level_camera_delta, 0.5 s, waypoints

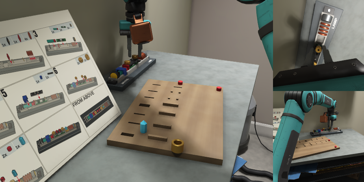R -5 288 1008, 0 100 0, 99 0 10, 26. Camera 358, 0 40 92, 100 -1 0

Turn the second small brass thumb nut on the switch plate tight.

R500500500501487499490
